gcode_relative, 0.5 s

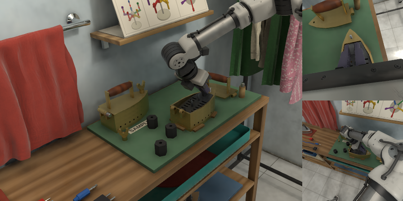R 685 277 112, 39 -53 -75, -81 -59 0, 12. Base. Camera -264 554 603, 88 -8 -47, -13 -99 -7

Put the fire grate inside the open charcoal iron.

G91 G1 X4.2 Y-4.0 Z-37.7 A7.9 B5.8 C0.3 S0.1
